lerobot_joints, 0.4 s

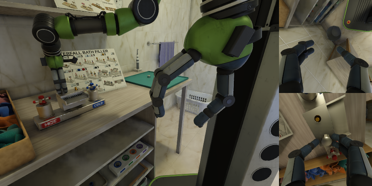R joints -15 20 65 -37 -79 -98, 598 -146 131, -3 4 -100, -47 88 5, 32, tips 0 -25 145, 12 24 146, -12 24 147. L joints 0 -44 136 0 -110 -1, 210 221 202, 37 0 -93, -93 0 -37, 60, tips 0 39 145, 12 -38 146, -12 -38 146. Torso joints 836. Base. Camera 286 413 314, -4 -93 -36, -100 5 -2
{"right_j1.pos": -14.6, "right_j2.pos": 20.4, "right_j3.pos": 65.5, "right_j4.pos": -36.9, "right_j5.pos": -78.5, "right_j6.pos": -98.5, "right_grip.pos": 25, "right_thumb_x.pos": 0.0, "right_thumb_y.pos": -25.0, "right_thumb_z.pos": 145.3, "right_index_x.pos": 11.5, "right_index_y.pos": 23.7, "right_index_z.pos": 146.5, "right_middle_x.pos": -11.5, "right_middle_y.pos": 23.8, "right_middle_z.pos": 146.5, "left_j1.pos": 0.4, "left_j2.pos": -43.9, "left_j3.pos": 135.8, "left_j4.pos": 0.0, "left_j5.pos": -109.8, "left_j6.pos": -0.6, "left_grip.pos": 47, "left_thumb_x.pos": 0.0, "left_thumb_y.pos": 38.9, "left_thumb_z.pos": 145.2, "left_index_x.pos": 11.5, "left_index_y.pos": -37.8, "left_index_z.pos": 146.5, "left_middle_x.pos": -11.5, "left_middle_y.pos": -37.8, "left_middle_z.pos": 146.5, "t1.pos": 836.4, "forward.pos": 0.0, "left.pos": 0.0, "turn_left.pos": 0.0}

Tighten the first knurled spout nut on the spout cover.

{"right_j1.pos": -14.7, "right_j2.pos": 20.6, "right_j3.pos": 64.9, "right_j4.pos": -37.0, "right_j5.pos": -78.8, "right_j6.pos": -97.8, "right_grip.pos": 5, "right_thumb_x.pos": 0.0, "right_thumb_y.pos": -17.3, "right_thumb_z.pos": 145.3, "right_index_x.pos": 11.5, "right_index_y.pos": 16.2, "right_index_z.pos": 146.5, "right_middle_x.pos": -11.5, "right_middle_y.pos": 16.3, "right_middle_z.pos": 146.5, "left_j1.pos": 0.2, "left_j2.pos": -44.0, "left_j3.pos": 135.8, "left_j4.pos": 0.0, "left_j5.pos": -109.7, "left_j6.pos": -0.5, "left_grip.pos": 48, "left_thumb_x.pos": 0.0, "left_thumb_y.pos": 39.3, "left_thumb_z.pos": 145.1, "left_index_x.pos": 11.5, "left_index_y.pos": -38.6, "left_index_z.pos": 146.5, "left_middle_x.pos": -11.5, "left_middle_y.pos": -38.6, "left_middle_z.pos": 146.5, "t1.pos": 836.4, "forward.pos": 0.0, "left.pos": 0.0, "turn_left.pos": 0.0}
